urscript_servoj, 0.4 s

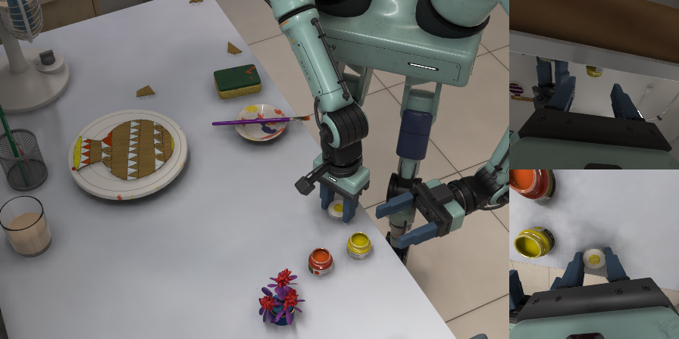R joints -11 61 14 80 -44 50 -110, 447 20 769, -1 0 -100, -35 -94 0, 40. L joints 22 65 -6 103 -70 -80 -4, 468 130 787, 71 -70 0, 70 71 0, 66. Torso joints 328. Camera 1338 225 1910, -61 -26 -75, -35 94 -3
servoj([-0.2000, 1.0693, 0.2412, 1.4019, -0.7725, 0.8811, -1.9172]) # right
rq_move(148) # right
servoj([0.3885, 1.1378, -0.1014, 1.7892, -1.2254, -1.3990, -0.0762]) # left
rq_move(77) # left
set_torso([0.328])

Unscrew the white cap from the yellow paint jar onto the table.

servoj([-0.1992, 1.0772, 0.2378, 1.3996, -0.7764, 0.8737, -1.9154]) # right
rq_move(175) # right
servoj([0.3982, 1.0889, -0.1155, 1.8392, -1.2520, -1.4117, -0.0721]) # left
